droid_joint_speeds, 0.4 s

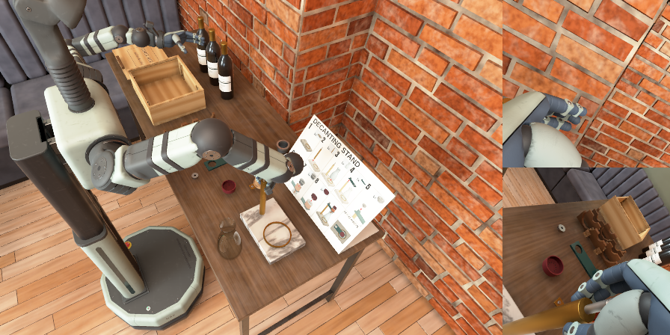R joints 131 27 -9 86 -36 -56 -100, 478 -287 217, 2 -2 -100, -20 98 -2, 14, tips 10 25 104, 20 53 105, 5 50 105, -9 36 47. L joints 142 103 51 130 23 5 -7, 485 271 421, 44 -88 -18, -90 -44 -2, 81, tips 13 10 103, 18 -89 104, 3 -89 105, -11 -90 102. Torso joints 823. Base. Camera 119 -833 1112, 31 54 -78, 88 -48 1

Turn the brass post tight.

[0.56, 0.18, -0.09, 0.92, 0.66, 1.52, 1.07, 1.00, 0.000, 0.000, 0.000, 0.000, 0.000, 0.000, 0.000, 0.000, 0.000, 0.000, 0.000, 0.000, 0.00, -0.01, -0.01, -0.01, -0.01, 0.00, 0.00, 0.00, 0.000, 0.000, 0.000, 0.000, 0.000, 0.000, 0.000, 0.000, 0.000, 0.000, 0.000, 0.000, 0.000, 0.000, 0.000, 0.000]
